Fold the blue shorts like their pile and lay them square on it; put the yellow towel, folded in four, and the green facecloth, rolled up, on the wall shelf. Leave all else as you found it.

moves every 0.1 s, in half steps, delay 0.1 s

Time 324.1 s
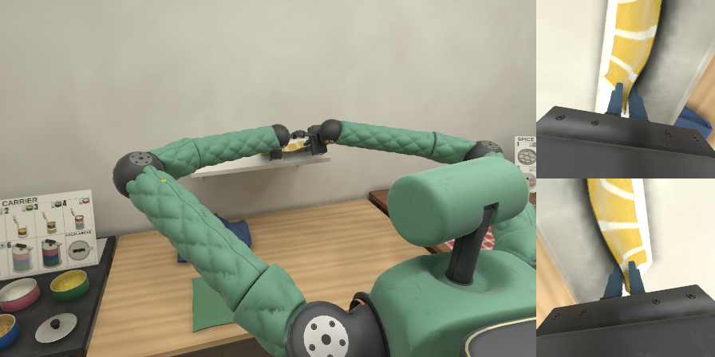C524 R538612582468552579487415551012e676599504 L501612572490553584513585449012e423577431

hold
L505496497
hold
R505494493500500500504 L505494493500500500504
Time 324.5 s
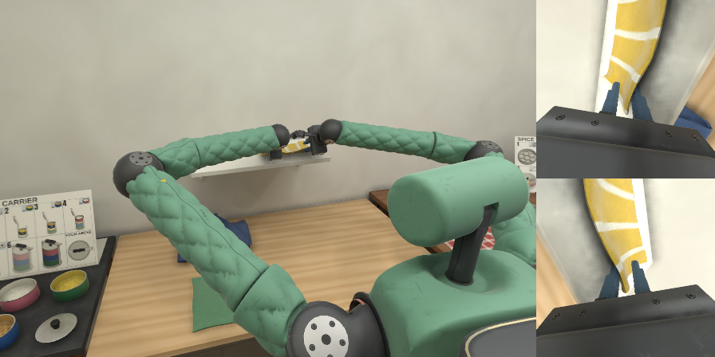C524 R538612582469553579487415551022e676599504 L502612572490553584513585449022e423577431

R507490479 L507490481
R512486465498500500500 L510486465498500500500
R513482456496500499500e507490495 L511482453496500499500
R514478450496500499505 L514478450496500499505
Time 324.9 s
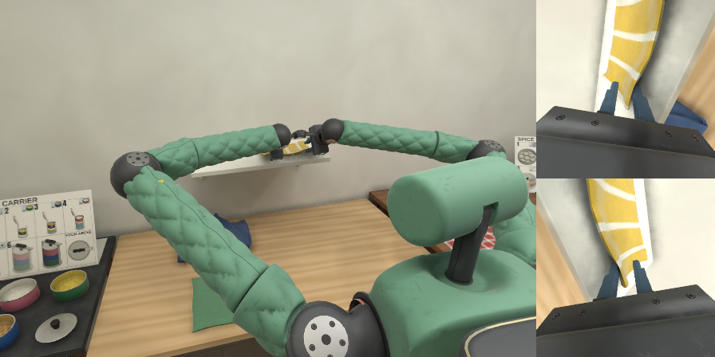C524 R539611578469553579486416552026e678598504 L502611568490554584514584448026e422576430

R514476450494500499500 L516476450494500499500e501488492
R515476454492500499508 L513474454492500499508e503484492
R517472458488500498500 L509470455488500498500
R519468458486500496507 L505468456486500498507
